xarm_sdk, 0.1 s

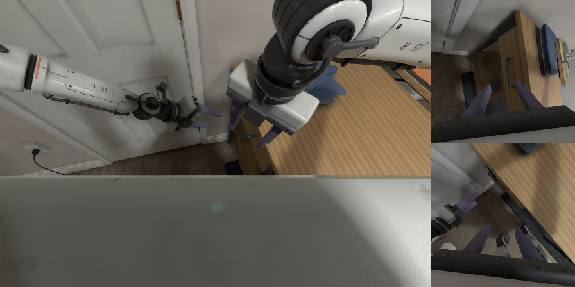R 330 -78 988, 12 4 -99, -59 -80 -10, 69. L 500 17 806, 33 -65 -68, 16 -67 72, 69. Base. Head 0 63. Camera 133 0 1320, 45 0 -89, 0 -100 0
right.set_servo_cartesian([329.9, -77.8, 987.9, -174.0, -4.0, -36.8])
right.set_gripper_position(458)
left.set_servo_cartesian([500.2, 17.5, 806.0, 133.4, -6.8, 20.5])
left.set_gripper_position(456)
base.move(0.0, 0.0, 0.0)
head.move(0.0, 63.0)

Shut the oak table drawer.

finish()
